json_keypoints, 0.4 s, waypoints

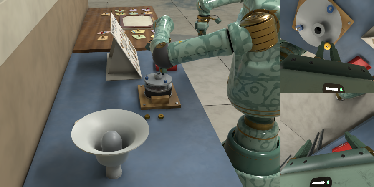R 353 -434 136, 0 0 -100, 0 100 0, 110. L 456 -17 122, -1 -1 -100, 72 -69 0, 20. Base. Camera 86 1215 688, 32 -82 -47, -93 -36 -1
{"right": {"points": [353.2, -434.4, 255.8, 353.1, -499.0, 135.5, 352.5, -369.0, 136.0]}, "left": {"points": [457.2, -16.5, 242.0, 470.7, -30.9, 122.1, 442.2, -3.6, 122.0]}, "base": [0.0, 0.0, 0.000]}

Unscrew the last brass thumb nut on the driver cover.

{"right": {"points": [353.2, -433.9, 255.9, 353.1, -498.5, 135.7, 352.5, -368.5, 136.1]}, "left": {"points": [457.9, -15.9, 243.6, 467.1, -13.8, 123.5, 447.0, -17.5, 123.7]}, "base": [-0.1, 0.1, 0.000]}
